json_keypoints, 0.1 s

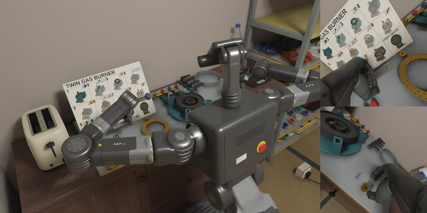R 350 -389 79, 1 -1 -100, 99 16 0, 38, tips 15 21 124, 24 74 126, 7 73 125, -10 40 66, -21 39 60. L 456 248 99, 0 0 -100, -100 1 0, 9, tips 17 -30 107, 18 -63 108, 7 -44 63, -10 -43 56, -22 -42 51. Base. Camera -426 557 847, 71 -40 -59, -53 -85 -5
{"right": {"points": [349.0, -387.8, 199.4, 321.2, -393.3, 79.3, 378.2, -384.1, 79.6], "thumb": [14.7, 20.6, 124.3], "index": [23.8, 73.5, 125.6], "middle": [6.5, 73.2, 125.3], "ring": [-9.8, 40.3, 65.8], "little": [-21.4, 38.8, 59.8]}, "left": {"points": [456.2, 247.6, 218.6, 442.2, 247.7, 98.6, 470.8, 247.5, 98.6], "thumb": [17.3, -30.1, 106.5], "index": [17.7, -62.9, 108.0], "middle": [6.6, -44.5, 63.3], "ring": [-10.5, -43.0, 56.3], "little": [-21.9, -41.7, 51.2]}, "base": [0.0, 0.0, 0.000]}

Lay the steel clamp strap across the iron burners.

{"right": {"points": [346.1, -388.2, 190.9, 318.7, -393.4, 70.7, 375.3, -383.2, 71.2], "thumb": [14.8, 20.8, 124.3], "index": [23.8, 73.6, 125.6], "middle": [6.5, 73.3, 125.3], "ring": [-9.9, 40.6, 65.4], "little": [-20.8, 38.6, 59.9]}, "left": {"points": [471.0, 192.3, 223.3, 460.9, 193.4, 103.3, 480.9, 193.3, 103.3], "thumb": [17.6, -33.5, 104.5], "index": [18.7, -56.9, 105.0], "middle": [6.5, -44.5, 63.2], "ring": [-10.2, -42.9, 56.4], "little": [-21.4, -41.3, 51.6]}, "base": [-0.1, 0.1, 0.000]}
